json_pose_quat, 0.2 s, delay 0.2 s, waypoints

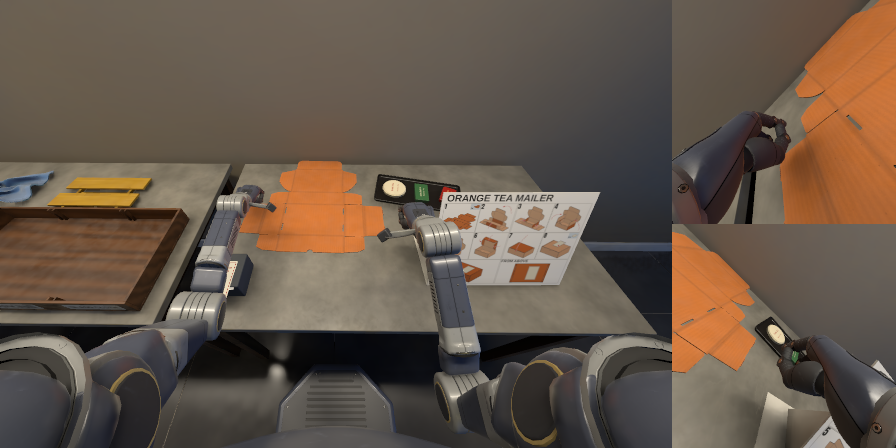R 527 -216 943, 26 -13 -96, 96 0 26, 0, tips 33 78 94, 28 106 124, 5 40 64, -9 37 59, -22 37 54. L 713 310 841, 27 15 -95, -96 3 -27, 0, tips 32 -78 95, 28 -106 124, 5 -40 64, -10 -38 59, -22 -38 54. Base. Head 0 52. Camera 109 0 1483, 62 0 -78, 0 -100 0
{"right": {"position": [0.527, -0.216, 0.943], "rotation": [0.139, 0.707, 0.692, 0.049], "gripper": 0.000, "thumb": [0.033, 0.078, 0.094], "index": [0.028, 0.106, 0.124], "middle": [0.005, 0.040, 0.064], "ring": [-0.009, 0.037, 0.059], "little": [-0.022, 0.037, 0.054]}, "left": {"position": [0.713, 0.310, 0.841], "rotation": [0.152, -0.696, 0.700, -0.044], "gripper": 0.000, "thumb": [0.032, -0.078, 0.095], "index": [0.028, -0.106, 0.124], "middle": [0.005, -0.040, 0.064], "ring": [-0.010, -0.038, 0.059], "little": [-0.022, -0.038, 0.054]}, "base": [0.000, 0.000, 0.000], "head": [0.000, 0.899]}

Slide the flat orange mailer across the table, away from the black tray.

{"right": {"position": [0.581, -0.190, 0.911], "rotation": [0.135, 0.703, 0.696, 0.056], "thumb": [0.033, 0.078, 0.095], "index": [0.029, 0.111, 0.122], "ring": [-0.010, 0.037, 0.059], "little": [-0.021, 0.037, 0.054]}, "left": {"thumb": [0.033, -0.079, 0.094], "index": [0.029, -0.110, 0.122], "middle": [0.005, -0.041, 0.064], "ring": [-0.010, -0.038, 0.058], "little": [-0.022, -0.037, 0.056]}, "base": [-0.001, 0.000, 0.000]}
